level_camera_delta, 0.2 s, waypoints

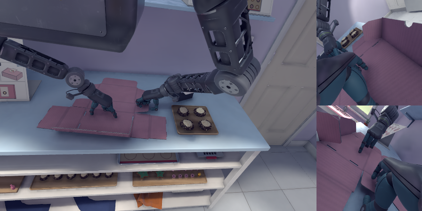R 15 613 692, -17 98 1, -98 -17 2, 29, tips 16 16 107, 16 77 107, 6 44 74, -10 40 66. L -183 610 619, 2 100 6, -100 2 4, 72, tips 15 14 122, 16 -102 125, 6 -44 74, -10 -40 66. Base. Camera 624, 8 64 76, 99 -13 0

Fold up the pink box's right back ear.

R495504501500500513501t500500500i500500500m500500500r500500500 L496510498500501500485t498493501i501510503m500500501r500500500 B500500500
